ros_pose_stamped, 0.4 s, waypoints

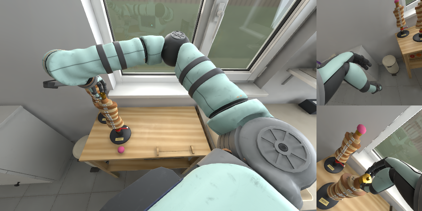R 500 -24 367, 0 0 -100, 87 -50 0, 22, tips 13 23 104, 18 58 105, 3 58 105. L 220 500 406, 0 -21 -98, -100 -1 0, 51, tips 12 -7 104, 18 -71 105, 3 -71 105. Base. Head -33 45. Camera 90 -41 681, 55 -38 -74, -54 -84 3
right_pose: {position: {x: 0.4998, y: -0.0244, z: 0.3667}, orientation: {x: -0.865, y: -0.502, z: 0.001, w: 0.001}}
right_gripper: {position: 0.0222}
right_thumb: {thumb_x: 0.0129, thumb_y: 0.0229, thumb_z: 0.1043}
right_index: {index_x: 0.0182, index_y: 0.0580, index_z: 0.1051}
right_middle: {middle_x: 0.0032, middle_y: 0.0575, middle_z: 0.1053}
left_pose: {position: {x: 0.2198, y: 0.5004, z: 0.4063}, orientation: {x: 0.706, y: -0.701, z: 0.074, w: 0.073}}
left_gripper: {position: 0.0512}
left_thumb: {thumb_x: 0.0124, thumb_y: -0.0075, thumb_z: 0.1044}
left_index: {index_x: 0.0177, index_y: -0.0711, index_z: 0.1053}
left_middle: {middle_x: 0.0029, middle_y: -0.0714, middle_z: 0.1053}
base: {forward: 0.0000, left: 0.0000, turn_left: 0.000}
head: {pan: -0.568, tilt: 0.790}

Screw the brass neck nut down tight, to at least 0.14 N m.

right_pose: {position: {x: 0.4995, y: -0.0242, z: 0.3672}, orientation: {x: -0.845, y: -0.535, z: 0.002, w: 0.001}}
right_gripper: {position: 0.0203}
right_thumb: {thumb_x: 0.0130, thumb_y: 0.0228, thumb_z: 0.1044}
right_index: {index_x: 0.0181, index_y: 0.0580, index_z: 0.1052}
left_pose: {position: {x: 0.2199, y: 0.5004, z: 0.4062}, orientation: {x: 0.706, y: -0.701, z: 0.074, w: 0.073}}
left_gripper: {position: 0.0513}
left_thumb: {thumb_x: 0.0125, thumb_y: -0.0070, thumb_z: 0.1044}
left_index: {index_x: 0.0176, index_y: -0.0712, index_z: 0.1053}
left_middle: {middle_x: 0.0030, middle_y: -0.0716, middle_z: 0.1053}
base: {forward: 0.0000, left: -0.0001, turn_left: 0.000}
